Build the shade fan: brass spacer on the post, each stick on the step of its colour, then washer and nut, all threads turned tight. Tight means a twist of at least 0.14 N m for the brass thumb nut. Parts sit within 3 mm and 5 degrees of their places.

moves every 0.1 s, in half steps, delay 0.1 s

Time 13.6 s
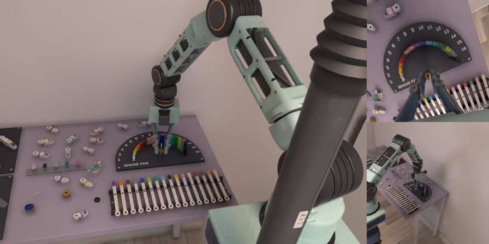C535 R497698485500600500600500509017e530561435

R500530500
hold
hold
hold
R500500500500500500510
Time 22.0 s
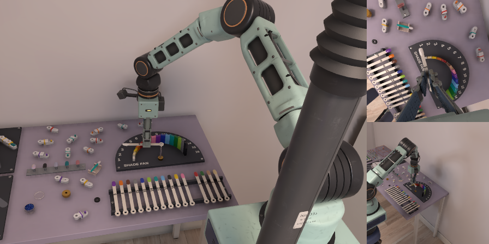C535 R484688483500600500488500599009e539564441

R498570500
R500572500e492546518
R500550500
R500524500
R500510500
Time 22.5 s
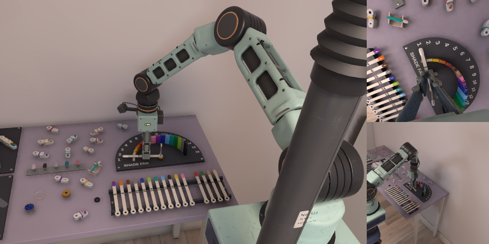C535 R484702483500600500488500599009e537574444

hold
hold
R500500500500500500510
R500500500500500500504
hold
hold
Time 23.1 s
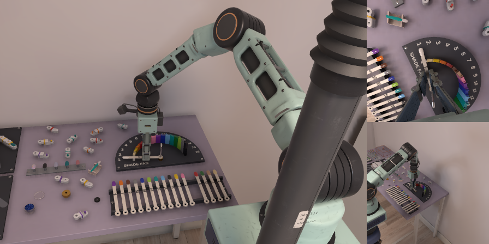C535 R484703483500600500488500599013e537574445

R502482500
R502452500
R514428494500506500500
R534418488500520500500
R558430479500538500500
